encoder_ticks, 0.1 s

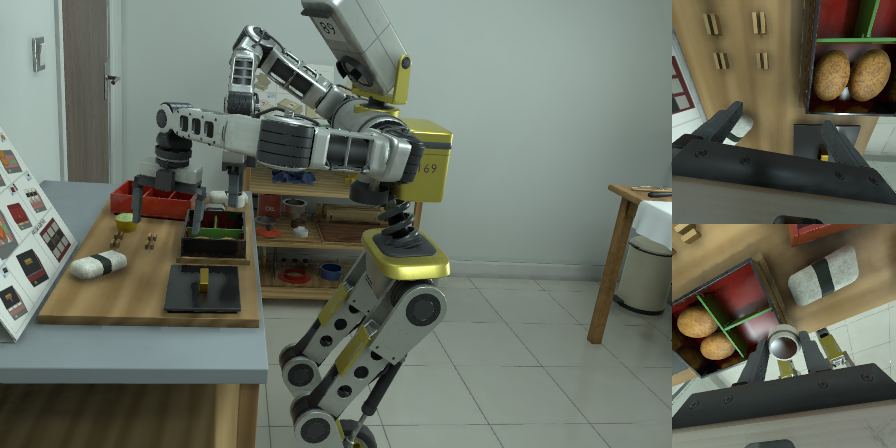R joints 123 14 -115 112 -64 66 98, 344 -16 105, 0 0 -100, -24 -97 1, 43. L joints 102 37 -100 94 -84 85 -50, 489 157 100, 7 0 -100, -96 28 -7, 110. Torso joints 369. Base. Camera 439 1413 537, -22 -92 -32, -98 20 10
3445,2211,739,3317,1323,2799,3164,43,3207,2465,913,3115,1088,3011,1481,110,369,0,0,2048

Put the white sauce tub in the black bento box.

3424,2168,754,3273,1317,2805,3112,37,3200,2445,909,3015,1100,3019,1565,110,369,0,0,2048
